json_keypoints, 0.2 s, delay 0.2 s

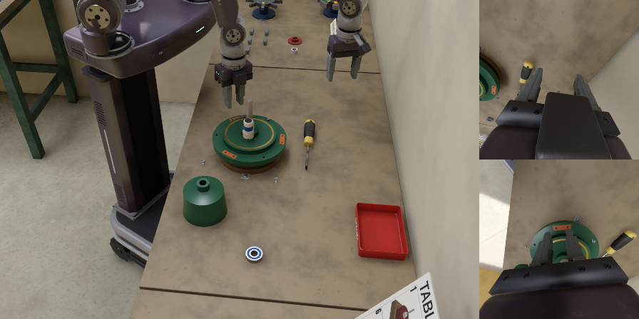R 324 0 124, 0 -1 -100, 44 90 -1, 28. L 531 259 153, 0 0 -100, 70 71 0, 64. Base. Camera 1015 -925 944, -44 60 -67, 81 58 -1
{"right": {"points": [324.0, 1.2, 244.2, 313.1, -21.3, 124.4, 334.0, 21.6, 123.9]}, "left": {"points": [531.5, 259.4, 273.5, 560.4, 289.1, 153.3, 501.8, 229.3, 153.6]}, "base": [0.0, 0.0, 0.000]}

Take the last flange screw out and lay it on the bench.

{"right": {"points": [379.4, 45.9, 243.0, 356.9, 36.8, 123.1, 401.5, 53.9, 122.9]}, "left": {"points": [532.0, 260.0, 273.0, 560.8, 289.6, 152.9, 502.3, 229.8, 153.2]}, "base": [0.0, 0.1, 0.000]}
